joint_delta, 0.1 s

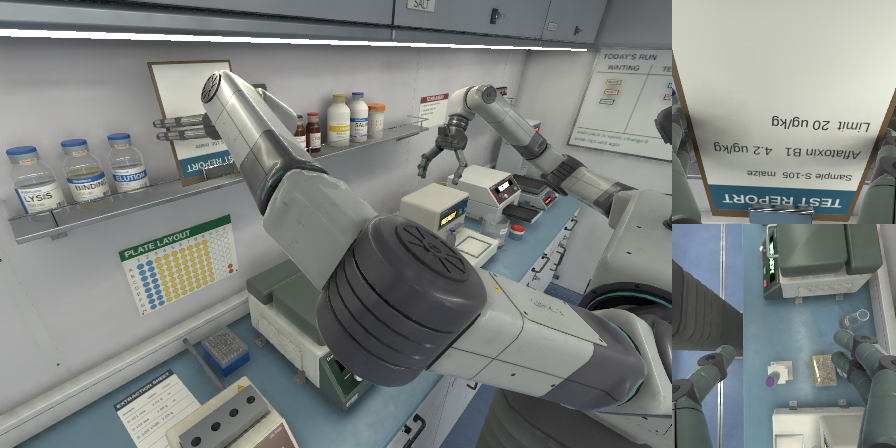R joints 83 49 -48 99 112 -104 59, 528 -210 472, -4 50 -86, 100 0 -5, 92, tips 0 -55 146, 12 54 147, -12 54 147. L joints 138 53 -122 74 -102 28 -55, 764 385 671, 99 -1 -16, 0 -100 0, 126, tips 0 90 136, 12 -88 138, -12 -88 138. Torso joints 392. Camera 80 691 811, 62 -63 -47, -71 -70 1

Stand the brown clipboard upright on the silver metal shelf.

R500500500500500499500501t500500500i500501500m500500500 L491491503484510495490500t500492505i500509505m500507503
